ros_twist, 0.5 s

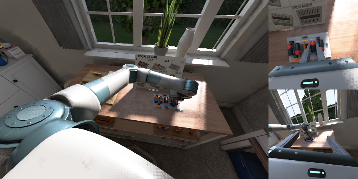R 280 -446 314, 77 63 -7, 57 -73 -38, 128. L 625 -28 57, 35 14 -93, 37 -93 0, 24. Base. Head 30 50. Camera 120 36 652, 56 32 -76, 49 -87 0

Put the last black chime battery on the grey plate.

right_twist: {linear: {x: 0.000, y: 0.000, z: 0.000}, angular: {x: 0.00, y: 0.00, z: 0.00}}
right_gripper: {position: 0.128}
left_twist: {linear: {x: 0.001, y: 0.001, z: -0.038}, angular: {x: 0.00, y: 0.00, z: 0.00}}
left_gripper: {position: 0.000}
cmd_vel: {linear: {x: 0.000, y: 0.000}, angular: {z: 0.000}}
head: {pan: 0.00, tilt: 0.00}
